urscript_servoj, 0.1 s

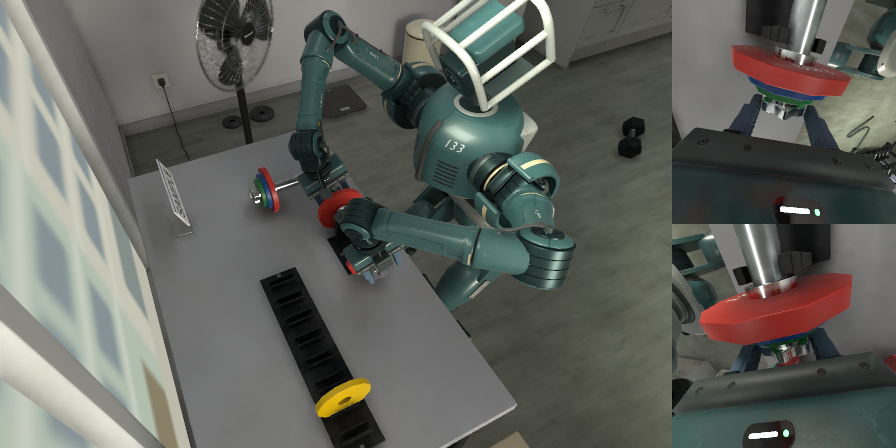R joints 132 12 -129 95 -30 76 143, 375 -47 913, -34 0 -94, 94 1 -34, 59. L joints 128 43 -120 102 -50 95 140, 382 211 938, -33 -1 -95, -95 -1 33, 60. Torso joints 252. Base. Camera 723 669 1732, -29 -59 -75, -90 44 1
servoj([2.3013, 0.2080, -2.2486, 1.6599, -0.5224, 1.3326, 2.4889]) # right
rq_move(118) # right
servoj([2.2347, 0.7552, -2.1009, 1.7856, -0.8648, 1.6524, 2.4489]) # left
rq_move(117) # left
set_torso([0.252])
set_base([0.000, 0.000, 0.0000])

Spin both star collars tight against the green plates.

servoj([2.2740, 0.1938, -2.2589, 1.6241, -0.5323, 1.3448, 2.4694]) # right
rq_move(121) # right
servoj([2.2105, 0.7360, -2.1028, 1.7471, -0.8697, 1.6551, 2.4274]) # left
rq_move(121) # left
